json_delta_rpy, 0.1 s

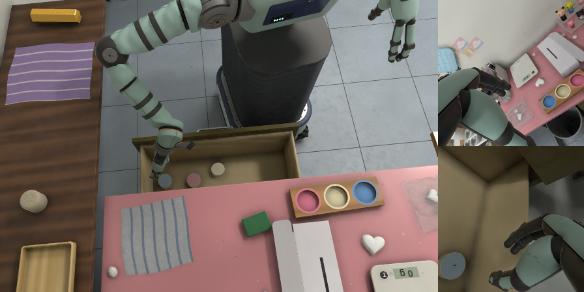R 370 -520 192, -21 -12 -97, 74 -67 -8, 36, tips 12 15 105, 18 64 105, 4 64 105. L 467 15 826, 0 0 -100, -100 0 0, 81, tips 13 10 103, 18 -89 104, 3 -90 105. Base. Camera 817 -372 1364, -37 6 -93, 25 97 -4

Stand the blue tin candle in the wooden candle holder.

{"right": {"position": {"x": -1.0, "y": -2.8, "z": -23.3}, "rotation": {"roll": -0.9, "pitch": 2.2, "yaw": -2.4}}}
